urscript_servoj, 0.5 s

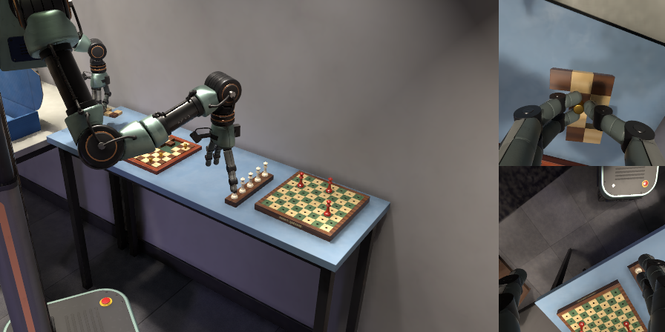R joints 6 31 106 33 -110 -81, 435 -369 236, 0 0 -100, 0 100 0, 126, tips 0 -75 146, 12 74 147, -12 74 147. L joints -28 57 91 57 -62 -134, 287 530 90, 0 0 -100, 70 71 0, 2, tips 0 10 145, 12 -8 147, -12 -9 147. Torso joints 906. Base. Camera -7 -1444 919, 38 78 -49, 91 -42 3
servoj([0.1114, 0.5340, 1.8561, 0.5694, -1.9263, -1.4175]) # right
rq_move(0) # right
set_thumb([0.000, -0.075, 0.146]) # right
set_index([0.012, 0.074, 0.147]) # right
set_middle([-0.012, 0.074, 0.147]) # right
servoj([-0.4921, 0.9959, 1.5803, 0.9912, -1.0831, -2.3397]) # left
rq_move(251) # left
set_thumb([0.000, 0.010, 0.145]) # left
set_index([0.012, -0.008, 0.147]) # left
set_middle([-0.012, -0.009, 0.147]) # left
set_torso([0.906])
set_base([0.000, 0.000, 0.0000])

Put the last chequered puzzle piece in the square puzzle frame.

servoj([-0.2062, 0.5778, 1.6908, 0.5644, -1.4615, -1.6901]) # left
rq_move(255) # left
set_thumb([0.000, 0.007, 0.144]) # left
set_index([0.012, -0.006, 0.146]) # left
set_middle([-0.012, -0.007, 0.146]) # left
set_base([0.000, 0.000, 0.0001])
